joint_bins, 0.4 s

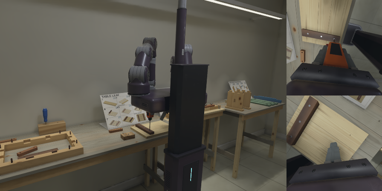R joints 24 23 82 75 113 25 -1, 342 -220 905, 29 29 -91, 71 -71 0, 0. L joints -48 42 11 123 7 3 132, 265 -44 1004, 1 -2 -100, -100 -3 -1, 46. Torso joints 886. Base. Camera -877 774 1414, 82 -54 -20, -55 -84 2

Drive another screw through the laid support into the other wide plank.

128 126 131 127 131 129 126 146 129 116 120 137 113 138 142 99 128 128 128 128
